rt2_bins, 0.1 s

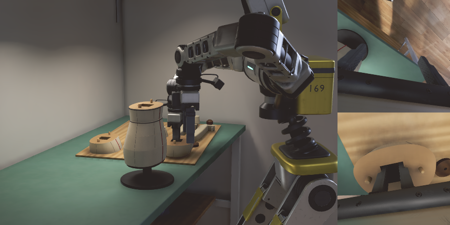R 327 -247 48, 0 0 -100, -23 -97 0, 22. L 320 200 199, 0 0 -100, 0 100 0, 110. Base. Camera 428 1486 524, -4 -98 -20, -100 4 0

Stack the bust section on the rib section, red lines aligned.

0 128 128 143 128 128 128 191 128 128 128 128 128 128 0 128 128 128
